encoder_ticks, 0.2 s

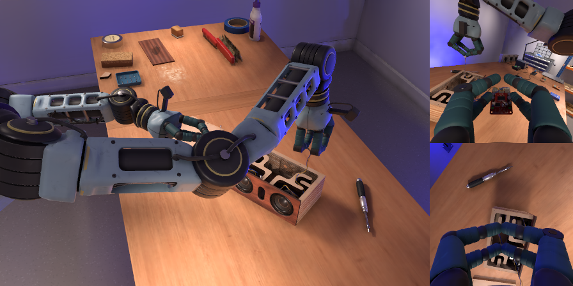R joints 64 53 -40 57 -129 101 -8, 548 -541 161, 4 -17 -98, -100 1 -4, 0, tips 19 -6 109, 19 7 109, -19 7 110, -19 -7 110. L joints 46 -13 -63 60 -67 36 -155, 421 -325 184, -8 -99 -7, -97 6 23, 4, tips 19 11 129, 19 -9 129, -19 -23 132, -19 22 132. Torso joints 737. Camera -202 -676 779, 68 35 -64, 47 -88 2
2782,2647,1595,2696,576,3196,1957,0,19,-6,109,19,7,109,-19,7,110,-19,-7,110,2574,1902,1335,2730,1284,2456,289,4,19,11,129,19,-9,129,-19,-23,132,-19,22,132,737

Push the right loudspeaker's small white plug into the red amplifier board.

2711,2704,1635,2825,614,3180,1881,0,19,-5,108,19,5,108,-19,4,108,-19,-4,108,2575,1903,1335,2733,1283,2455,293,4,19,11,129,19,-10,129,-19,-9,128,-19,8,128,735
